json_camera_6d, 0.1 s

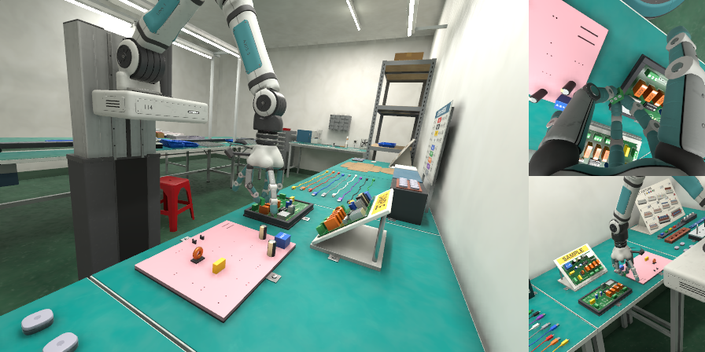R -7 60 665, -9 97 22, 82 -6 57, 11, tips 0 -13 147, 98 -31 141, 8 11 147, -8 11 147, -97 -31 140. Base. Camera 275, 9 -97 -22
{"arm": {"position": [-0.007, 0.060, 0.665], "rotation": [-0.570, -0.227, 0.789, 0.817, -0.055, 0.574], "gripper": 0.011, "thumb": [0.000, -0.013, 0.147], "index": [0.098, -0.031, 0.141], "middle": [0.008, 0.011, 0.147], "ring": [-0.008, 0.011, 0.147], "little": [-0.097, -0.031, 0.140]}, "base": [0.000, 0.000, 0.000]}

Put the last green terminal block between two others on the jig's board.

{"arm": {"position": [-0.007, 0.055, 0.688], "rotation": [-0.870, -0.181, 0.458, 0.484, -0.148, 0.862], "gripper": 0.000, "thumb": [0.000, -0.007, 0.144], "index": [0.098, -0.031, 0.141], "middle": [0.007, 0.007, 0.145], "ring": [-0.008, 0.006, 0.145], "little": [-0.097, -0.031, 0.140]}, "base": [0.000, 0.000, 0.000]}
